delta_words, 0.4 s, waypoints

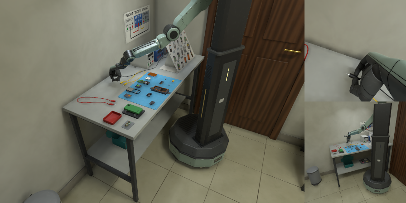R -307 816 1416, -14 98 -15, -73 0 68, 0, tips 22 42 128, 25 66 130, 8 52 78, -13 50 70. Base. Camera 1668, -1 59 81, 100 1 0

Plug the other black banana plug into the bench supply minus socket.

R up 36t502510496i501491495m500501498r500500499 B500500500
